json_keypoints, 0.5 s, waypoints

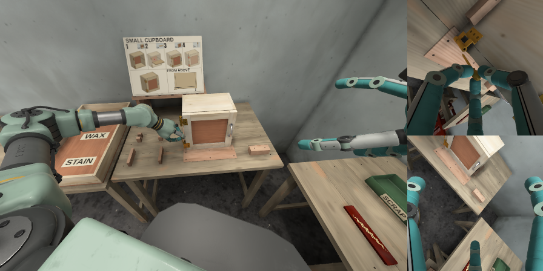R 373 -149 482, 58 46 -67, 70 -70 12, 142, tips 0 -82 147, 71 41 147, -71 41 147. L 551 303 131, 44 -40 -81, 88 38 29, 9, tips 0 13 146, 11 -5 146, -11 -6 146. Base. Head 19 45. Camera 102 27 663, 66 23 -71, 32 -95 0
{"right": {"points": [303.1, -204.5, 562.5, 316.3, -92.2, 472.1, 429.6, -206.3, 492.1], "thumb": [0.0, -81.8, 146.7], "index": [70.7, 40.8, 146.7], "middle": [-70.7, 40.8, 146.7]}, "left": {"points": [498.5, 350.4, 227.6, 564.2, 308.4, 135.2, 538.6, 297.4, 126.6], "thumb": [0.0, 13.1, 146.1], "index": [10.9, -5.2, 146.0], "middle": [-11.0, -6.1, 146.0]}, "base": [0.0, 0.0, 0.000], "head": [0.327, 0.790]}

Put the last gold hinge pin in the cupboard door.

{"right": {"points": [303.0, -205.1, 562.4, 316.3, -92.7, 472.0, 429.6, -206.9, 492.0]}, "left": {"points": [508.7, 352.2, 219.1, 569.8, 306.9, 125.8, 552.2, 299.2, 120.1], "thumb": [0.0, 7.3, 143.1], "index": [3.9, -1.1, 142.0], "middle": [-3.6, -2.6, 142.5]}, "base": [-0.4, 0.2, -0.001]}
